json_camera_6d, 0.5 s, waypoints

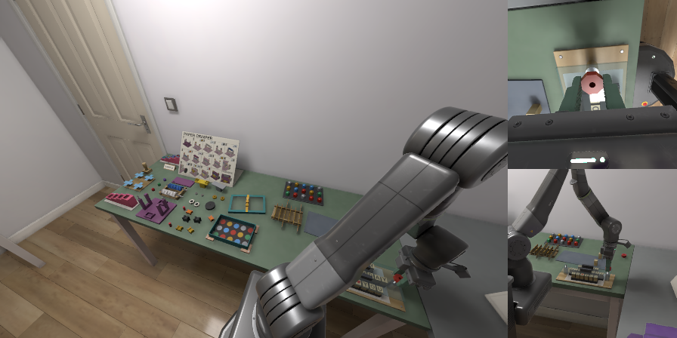R 514 387 596, 0 80 60, -33 56 -76, 29. Base. Camera 751, 0 -80 -60
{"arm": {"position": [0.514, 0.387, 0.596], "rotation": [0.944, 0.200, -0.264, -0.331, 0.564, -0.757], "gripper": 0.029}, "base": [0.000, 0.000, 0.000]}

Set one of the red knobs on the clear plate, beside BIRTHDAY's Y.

{"arm": {"position": [0.514, 0.396, 0.604], "rotation": [0.741, 0.403, -0.538, -0.672, 0.443, -0.594], "gripper": 0.000}, "base": [0.000, 0.000, 0.000]}
